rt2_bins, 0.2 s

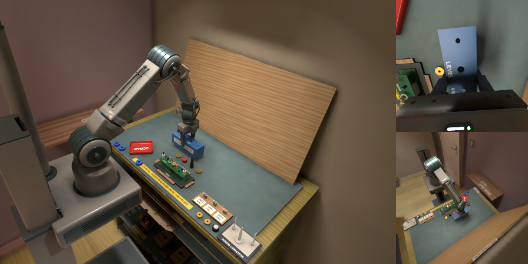R 574 75 893, 0 0 -100, 100 3 0, 58. Base. Camera -179 -739 1700, 59 58 -56, 73 -68 7

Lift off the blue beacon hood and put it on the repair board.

0 130 129 116 128 128 128 133 128 128 128
